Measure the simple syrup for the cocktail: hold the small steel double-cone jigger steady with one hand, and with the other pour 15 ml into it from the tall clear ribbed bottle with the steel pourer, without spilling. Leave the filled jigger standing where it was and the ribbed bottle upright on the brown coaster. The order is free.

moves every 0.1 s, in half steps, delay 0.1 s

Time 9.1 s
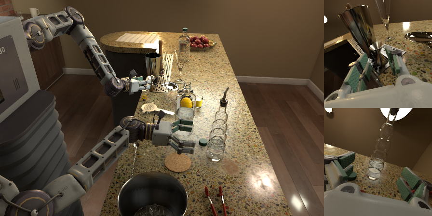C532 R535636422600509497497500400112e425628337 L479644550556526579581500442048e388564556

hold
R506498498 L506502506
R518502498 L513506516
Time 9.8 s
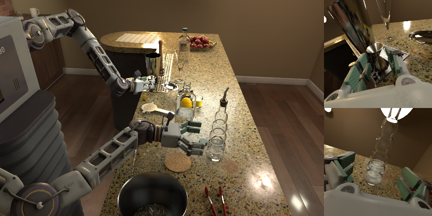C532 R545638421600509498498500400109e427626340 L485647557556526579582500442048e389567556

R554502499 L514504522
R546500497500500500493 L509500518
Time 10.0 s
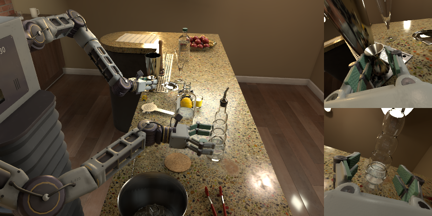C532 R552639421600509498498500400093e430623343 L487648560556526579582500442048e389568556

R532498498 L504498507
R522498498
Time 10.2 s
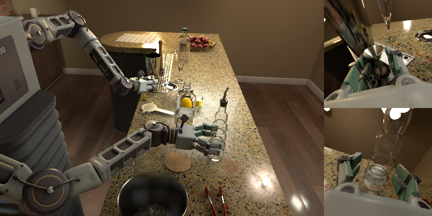C532 R556639421600508498498500400088e432621346 L488649562556526579582500442048e389568556

hold
R501496497
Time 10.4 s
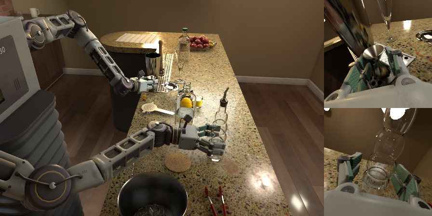C532 R558639421600509498498500400088e433619348 L489649562556526579582500442048e389568556

hold
R496496498500500500460 L497496499502500499483
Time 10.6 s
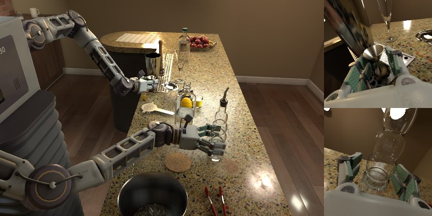C532 R559639421600509498498500400088e434619348 L489649562556526579582500442048e389568556

R496496498500500500460
R496498498500500500460
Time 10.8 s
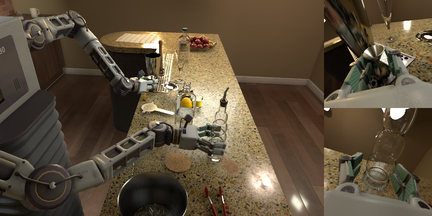C532 R559639421600509498498500400079e434619348 L489649562556526579582500442040e389568556

R499496498500500500460
R497496499500500500490
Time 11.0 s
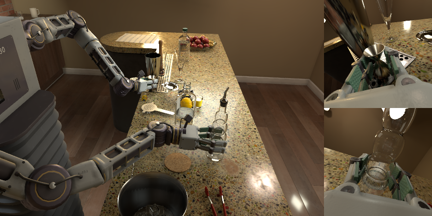C532 R559639421600509498498500400061e433619348 L489649562556526579582500442038e389569556

R497496499502500499490 L498496497500500500492
R497494499502500499490
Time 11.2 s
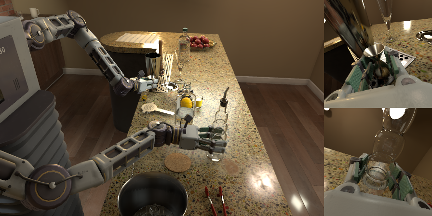C532 R559639421600509498498500400061e434619348 L489649562556526579582500442038e389569556

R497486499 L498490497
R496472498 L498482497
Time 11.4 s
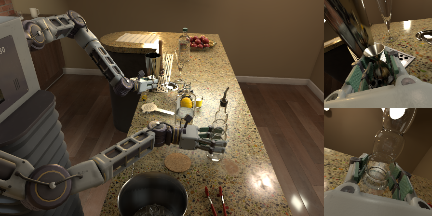C532 R559639421600509498498500400061e433619348 L489649562556526579582500442038e389569556

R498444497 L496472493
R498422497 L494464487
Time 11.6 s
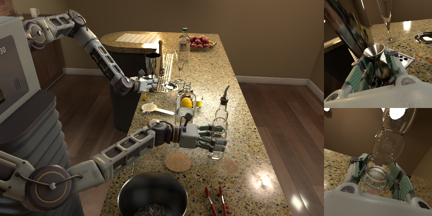C532 R559638421600509498498500400061e434619348 L489648562556526579581500442038e389568556

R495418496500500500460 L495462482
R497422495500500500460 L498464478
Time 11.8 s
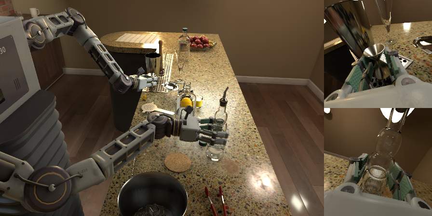C532 R559628421600508498498500400062e435618346 L488644560556526579581500442038e388565556

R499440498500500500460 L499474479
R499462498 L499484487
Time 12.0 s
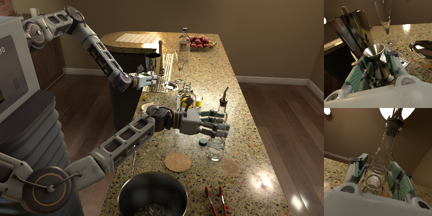C532 R558620421600508498498500400062e436617345 L488640558556526579581500442038e388564556

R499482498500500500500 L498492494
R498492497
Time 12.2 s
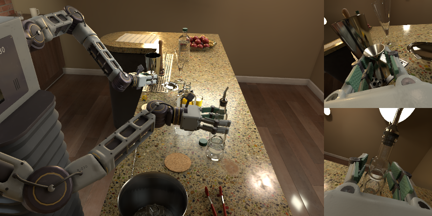C532 R559618421600509498498500400062e436616344 L488640557556526579581500442038e388564556

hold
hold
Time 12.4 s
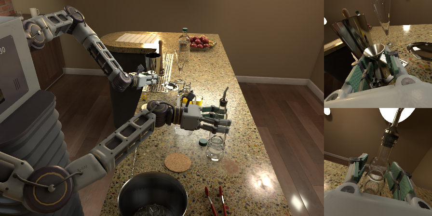C532 R559617421600509498498500400062e437616344 L488639557556526579582500442038e388564556

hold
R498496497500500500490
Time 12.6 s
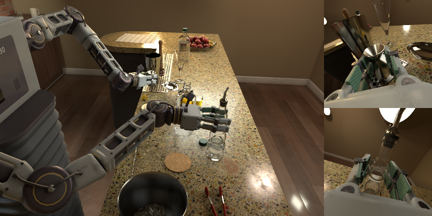C532 R559617421600509498498500400049e437616344 L488639557556526579581500442038e388564556

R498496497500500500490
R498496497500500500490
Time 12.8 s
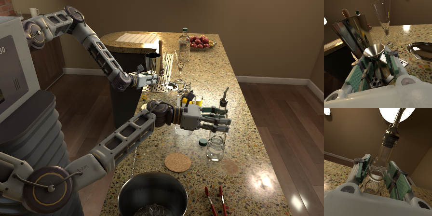C532 R559617421600509498498500400049e437616344 L488639557556526579581500442038e388564556

R496496498500500500540
R496496498500500500540
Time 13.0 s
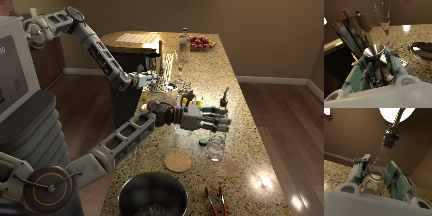C532 R559617421600509498498500400049e437616344 L488639557556526579581500442038e388564556

R496496498500500500540
R498496497500500500540
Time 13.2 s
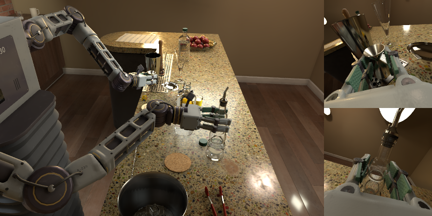C532 R559617421600509498498500400058e437616344 L488639557556526579581500442038e388564556

R498496497500500500534
hold
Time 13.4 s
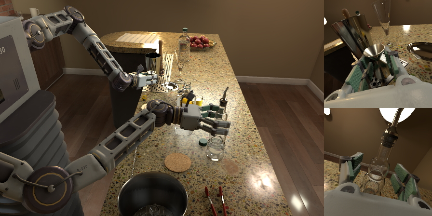C532 R559617421600509498498500400094e437616344 L488639557556526579581500442038e388564556

hold
R497502499
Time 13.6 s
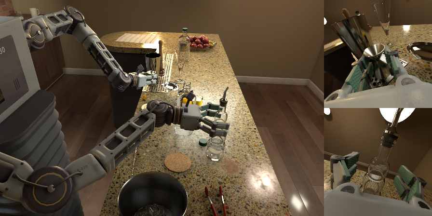C532 R559617421600509498498500400100e437616344 L488639557556526579581500442038e388564556

R497510499500500500496
R497528499
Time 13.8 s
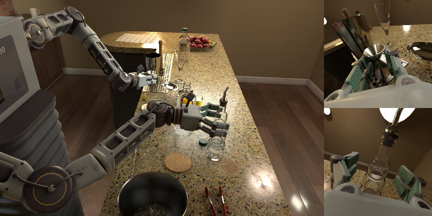C532 R559618421600509498498500400100e437616344 L488639557556526579581500442038e388564556

R498544497502500499492
R498556497
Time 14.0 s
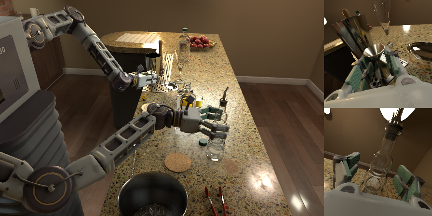C532 R559622421600509498498500400094e436616345 L488639557556526579582500442038e388564556

R496562498
R496556500
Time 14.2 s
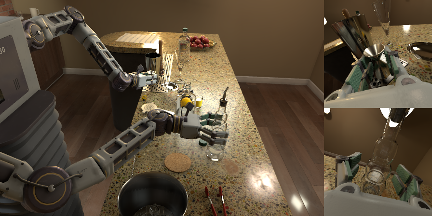C532 R559627421600509498498501400091e435617346 L488639557556526579582500442038e388564556

R497546499499500498497
R498532497
